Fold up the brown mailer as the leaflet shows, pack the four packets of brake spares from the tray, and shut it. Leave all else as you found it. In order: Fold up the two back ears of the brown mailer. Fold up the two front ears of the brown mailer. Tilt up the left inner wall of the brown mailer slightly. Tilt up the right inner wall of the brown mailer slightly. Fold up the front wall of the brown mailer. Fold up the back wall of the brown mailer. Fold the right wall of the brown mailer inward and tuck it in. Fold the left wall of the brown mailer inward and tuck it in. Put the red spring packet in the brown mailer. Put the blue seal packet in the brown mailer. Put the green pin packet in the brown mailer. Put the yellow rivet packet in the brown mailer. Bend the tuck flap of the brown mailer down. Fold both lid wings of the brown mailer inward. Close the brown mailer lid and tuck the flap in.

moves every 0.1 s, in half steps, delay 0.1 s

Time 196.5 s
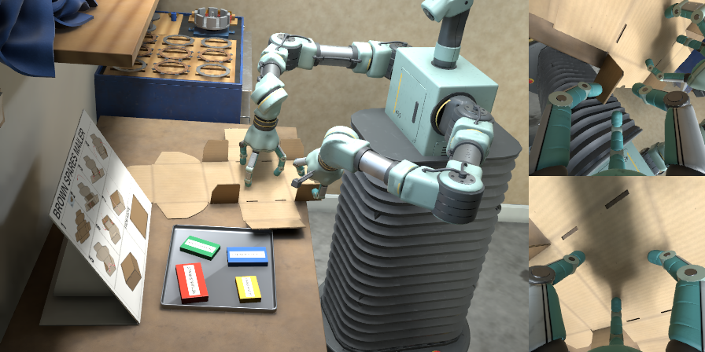C531 R514733632494600508564510424098t500442647i550527646m450527646e529669697 L550718605489575565408467522050t500534647i528483647m472484647e611673523

Rm499503501 L488492567
Ri499504502 L488500572
Rm498503502 L491518569e445502527
Ri499504502 L492538562e449508529
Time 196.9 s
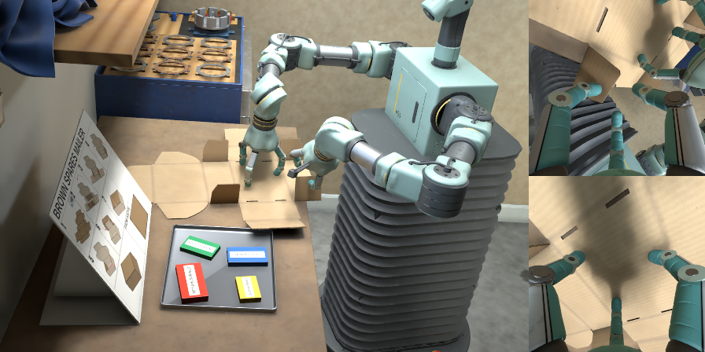C531 R513733632494600507564509424099t500442647i551527646m451528646e528669697 L548717615489575565408468522051t500534647i529483647m472484647e603672526

Ri499505502m498503502 L493550547e459518521
L496556533i499501499
Ri498505501m497504501 L499538518
L500518506
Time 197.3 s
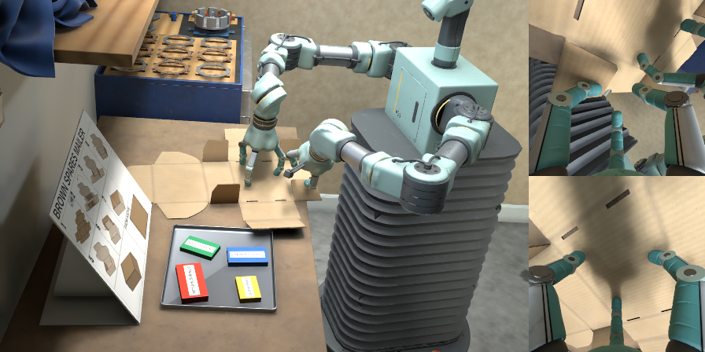C531 R513732632494600507564509424099t500442647i551528647m451528647e528669697 L546724623489575565408468522050t500534647i528484647m472484647e596675530

Ri498505501 L503478491
L504442476
Rm496504500 L508414455i501499501
Ri498506501 L514402438503500500500
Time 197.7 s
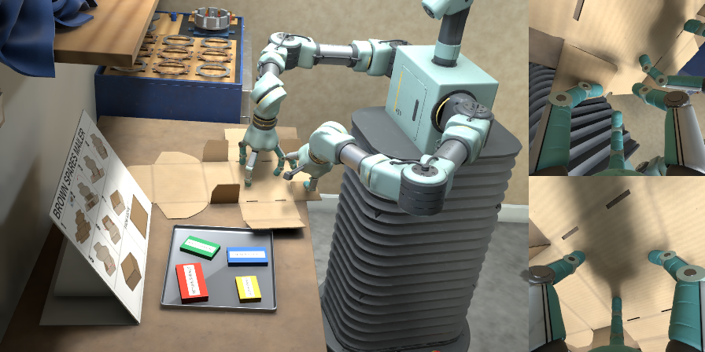C531 R513732632494600506564509424099t500442647i551528646m451528647e528669698 L546724623489575565408468522049t500534647i527484646m472484647e596675530

L532408436518500504500
L545420446534502508500
Rm496504500 L542448466534502508500
hold
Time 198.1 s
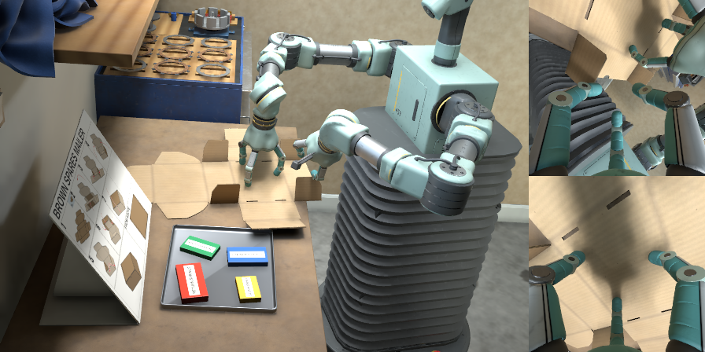C531 R513733632494600506564509424099t500442647i550529646m450529647e528669697 L550709613488570570409464520050t500534647i529484647m472484647e608671524

hold
hold
L499498501
Ri498506501
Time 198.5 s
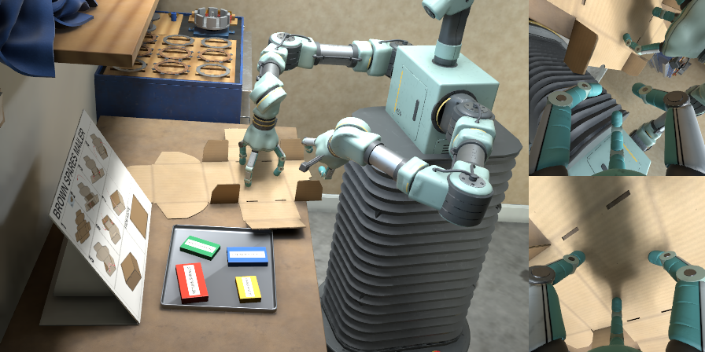C531 R513733632494600507564509424099t500442647i550529646m450529646e528669697 L554705611486563576410460517050t500534647i529484647m472484647e615674521

hold
Rm495504500 L504500501504500501500
L523502508521502504500
L541510515542502508500
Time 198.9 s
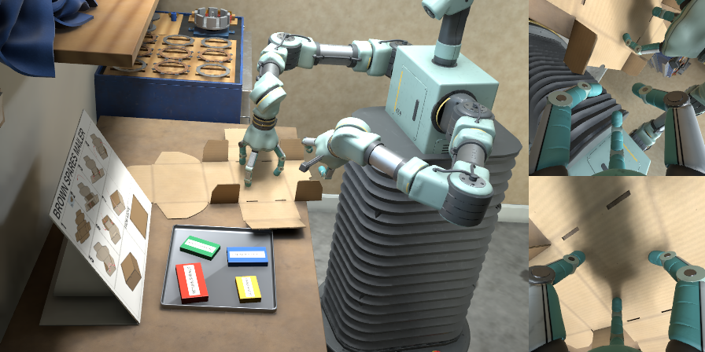C531 R513733632494600507564509424099t500442647i550529646m450529646e528669697 L554705611486562577410460516050t500534647i529484647m472484647e615674521

Ri499506501m495504501 L554536519554504511500
L551566519551502511500
L534594517537500508500
Ri499507501 L514602511
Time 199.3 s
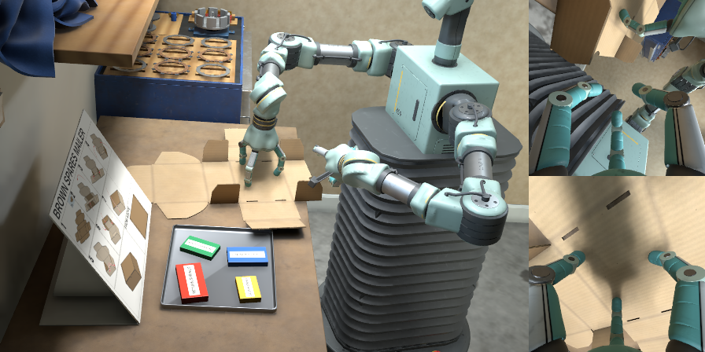C531 R513733632494600507564509424099t500442647i550528646m450529647e528669697 L562711615485539591413452507050t500534647i529484647m472484647e625683519

L492580506
Rm495505500 L475544500
L467512499
L467494496501498496500
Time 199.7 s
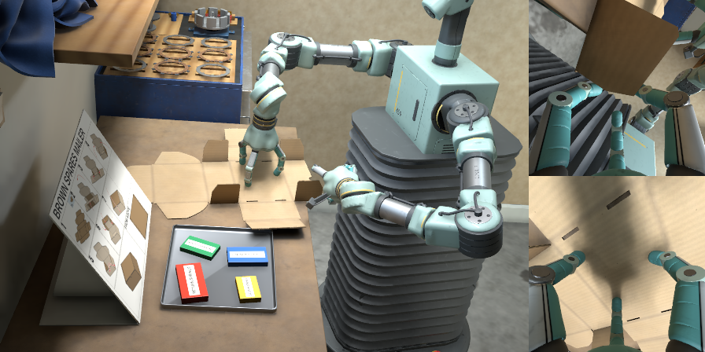C531 R513733632494600507564509424099t500442647i550529646m450529647e528669698 L560723616484533593413450503050t500534647i529484647m472484647e625692520

L469480495506496486500
Ri499507501 L469466492510492476500
Rm494505500 L462456490513488467500
L452448489517486460500
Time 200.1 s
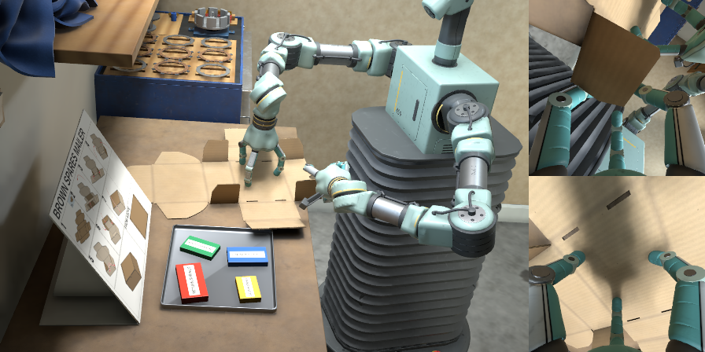C531 R513732632494600507564509424099t500442647i550529647m450529647e528669697 L555719614484531594408460498051t500534647i528480647m472484647e622692521

L439448485520486455500i501504500e460488509
L428448482521484450500e451488513
Ri500507501 L418456481522486449500e445492516
L412466481522486449500i501507499
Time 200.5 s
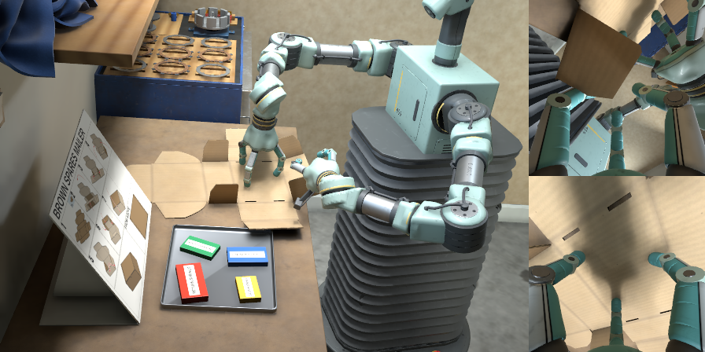C531 R513732632494600507564509424100t500442647i548530647m448529647e528669697 L545711612484524596402487487051t500534647i527478647m472484647e616690522

Ri502506501m497505500 L408478479522488449500
L405490479521488450500i502508499
Ri503506501 L412502481520490455500
Ri503505501m498505500 L421510484518492462500i505508500
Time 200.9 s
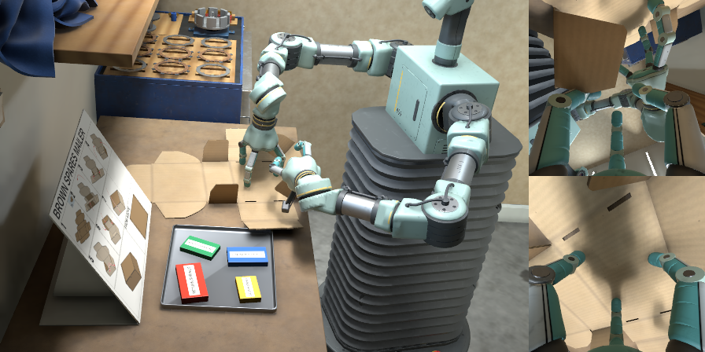C531 R513733632495600507564509424100t500442647i548530647m448529646e528669697 L531708608484517597403517481049t500534647i524480646m472484647e606691526

Ri504505501 L436516488514494469500
L452518492511496477500i507508501
Ri504505501m498505501 L470514496507498484500i508508501
Rm498505501 Li509507501
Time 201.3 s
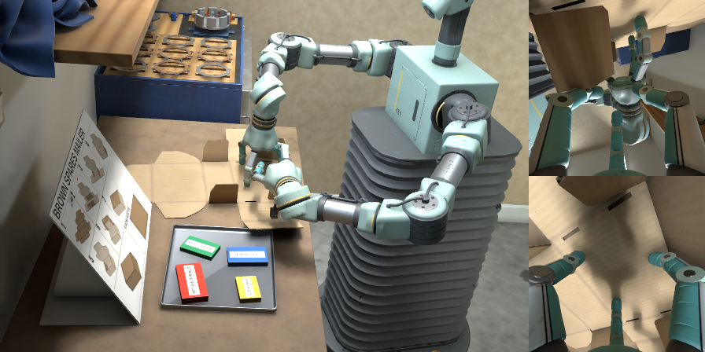C531 R513733632495600507564509424100t500442647i549530647m449529646e528669697 L523709606484512598407532480047t500534647i524484646m472484647e600692529

Ri504504501m499505501 Li510505501
Ri505504501 L500506500i510503501
Li510502501
Li511502501
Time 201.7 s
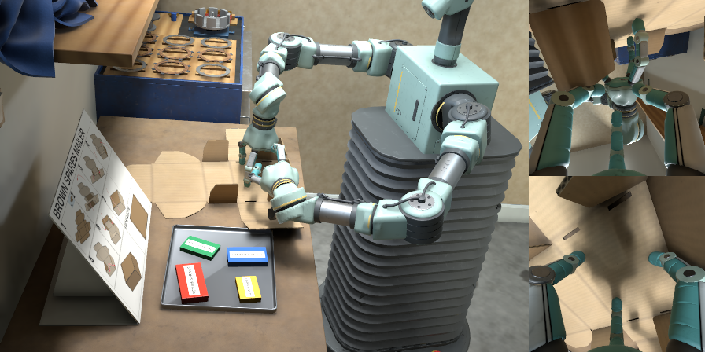C531 R513732632494600507564509423100t500442647i549530647m449529647e528669697 L522710606484512598408535481047t500534647i526487646m472484647e599693530

Li511501501
R506518503504500501500i505504501m499506500 Li512501501
R504486501503502500500 Li512500501
R503448500500504500500
R504402499499502499500i506503500 Li512500501
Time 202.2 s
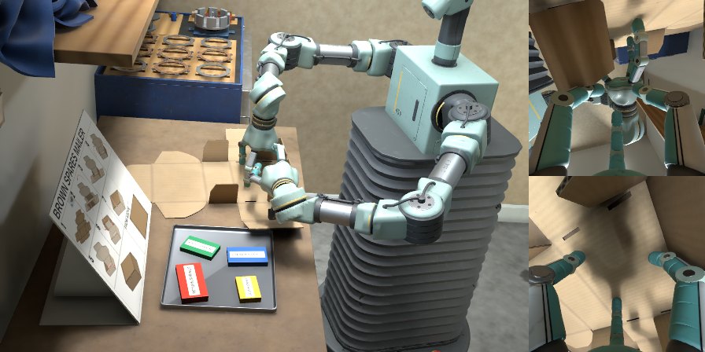C531 R513732632495600507563508423100t500442647i550530647m449530647e528669697 L522710606484512598408535481048t500534647i526486646m472484647e599693530

R507364501494502497500i502500499m500498500 Li513500501
R527372507491500494500i500498499m501495500
R545404511489500492500i499498499 Li513500501
R558456512490500493500i497498500 Li513500501
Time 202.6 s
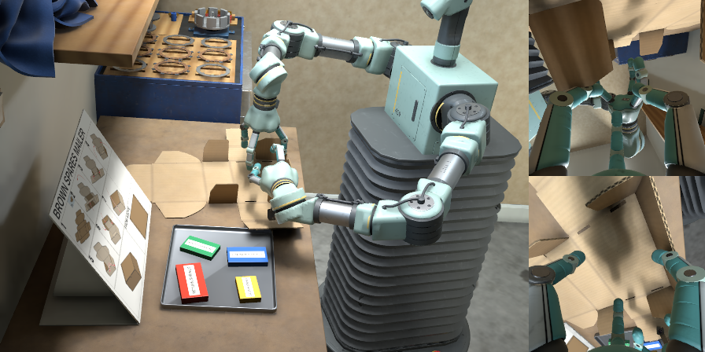C531 R515714632497600504563505422104t500442647i553531647m449531647e530656700 L522710606484512598408535481049t500534647i527484647m472484647e599693530

R561498512i497498500 Li513500500
R548544508497500497500
R528576505 Li513501500
R507598504
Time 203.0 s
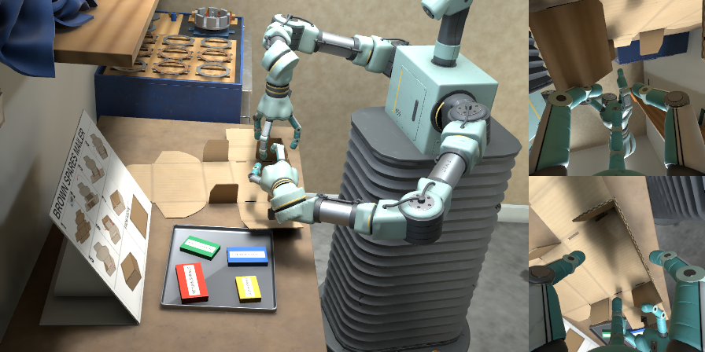C531 R523712633499600501563501422101t500442647i551530647m449530647e529657703 L522709606484512598408535481050t500534647i528483646m472484647e599693530

R494606503 Li514501501
R490594501
R490578501 L501506501
R494554500 L491488494
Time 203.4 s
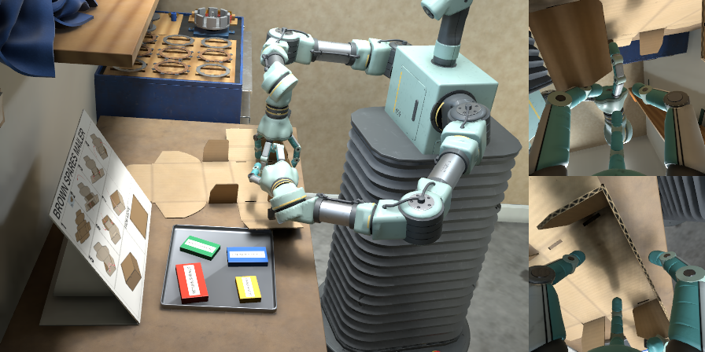C531 R523728634500600501563500422100t500442647i550529647m449530647e527668704 L521709606484512598408535481050t500534647i528483646m472484647e599692530

R497538500 L474468483499498501500
R500524503 L443456472501492487500
L414456465503486469500i505502500
L401470472505480449500i493500500
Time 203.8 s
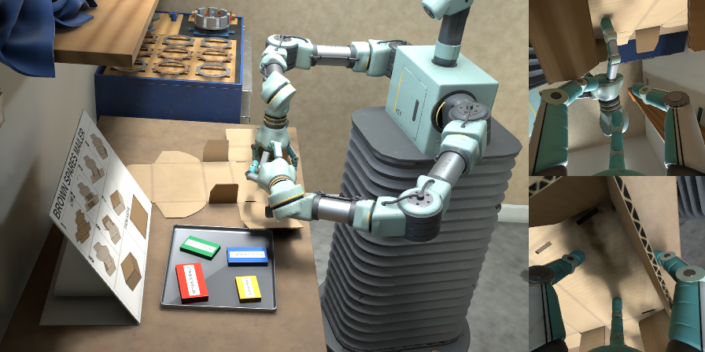C531 R523734633499600499563500422100t500441646i551529647m451529646e527672704 L518706604483512598409536480057t500534647i540484647m472484647e597691531

L402482482507476436500i489499500
Ri499499500m498500501 L415492492508472432500
Rt500501501m498500501 L421494498508472429500i494500500e454466536
L425496499508470429500i497500500
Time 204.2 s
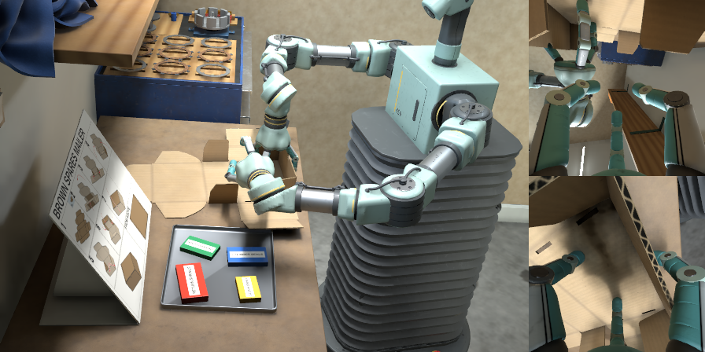C531 R523734633498600499563500422100t500441646i551530647m451529646e527672704 L503702600476515596427563472052t500534647i532483647m472484647e587686537

Ri499499500m497500501 L425496502507472428500
L425496502507470428500
L425498502507472428500
Rt500501500 L425504502508470429500
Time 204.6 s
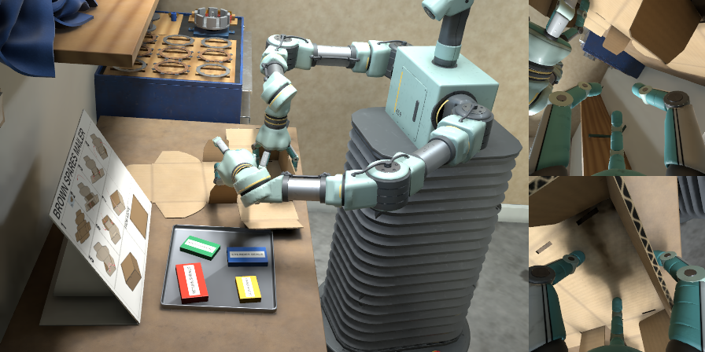C531 R523734633498600499563501422100t500442647i551529647m451529646e527673704 L491702599468522592462586467050t500534647i529483647m472484647e579680543

L426514500507472431500
Ri499500500m496500501 L438544503505476441500
L451578505504480453500
L469608509504488470500
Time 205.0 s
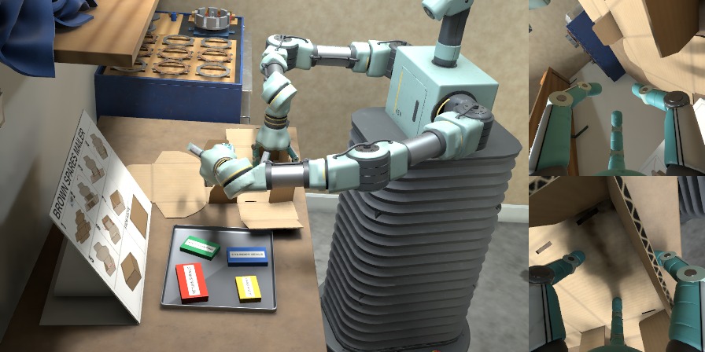C531 R523734633498600499563500422100t500442646i551529646m451529646e527673704 L478706599464532588506595468050t500534647i529483647m472484647e567679557

L485620510
Ri499499500m496500502 L496594507
hold
Rt500502501m495500502
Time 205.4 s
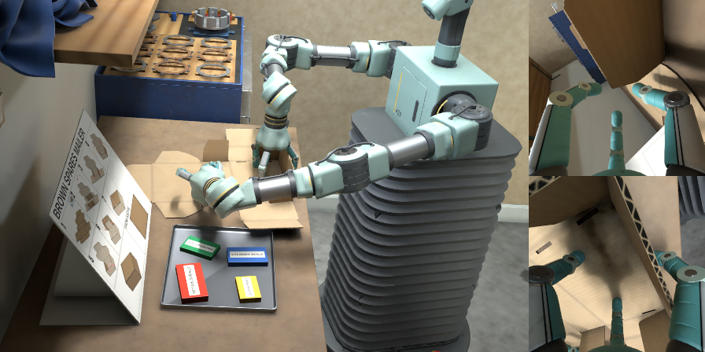C531 R523734633498600499563500422099t500442646i550529646m451529646e527673704 L475722600464534587517594471050t500534647i529483647m472484647e563688566

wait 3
Rm494501501
Ri499499501
L503500506
Rm493501500
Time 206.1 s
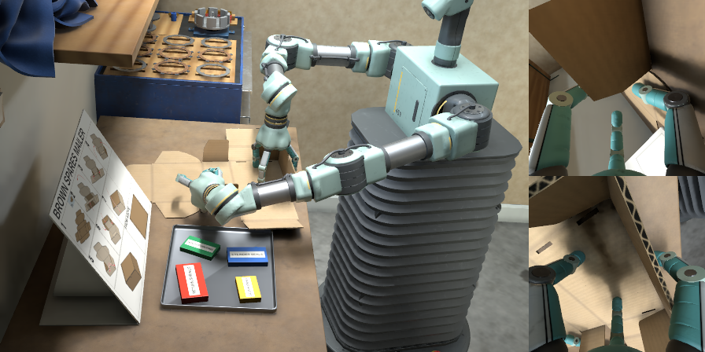C531 R523733633498600498563500422099t500442647i550529647m451529647e527673704 L474724600464534587516594470050t500534647i529483647m472484647e562690568

hold
hold
hold
Rm493501500 L516498501497498500500
Ri500499500 L530496504
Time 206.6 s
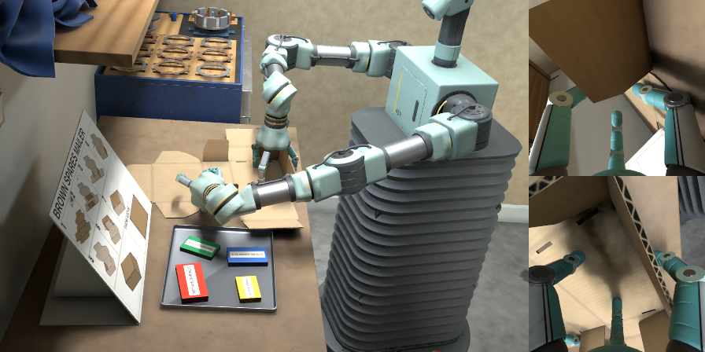C531 R523733633498600499563500422099t500442647i550529647m451529647e527673704 L474725600464534587516594470050t500534647i529483647m472484647e562690567

L538492504497500503500
Rm492501500 L537490505499502504500
L533482507499508513500
Rt500502500 L533470507497514523500
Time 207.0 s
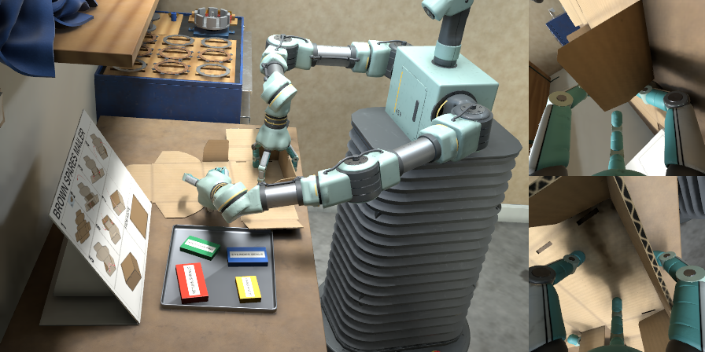C531 R523734633498600499563501422099t500442647i550529647m450529646e527672704 L479724600463534587515594469050t500534647i529483647m472484647e569687555

L541458510496522533500
L551450511496526541500t500499499i500500499
L564450510496530547500
L575452509497530551500e538492453
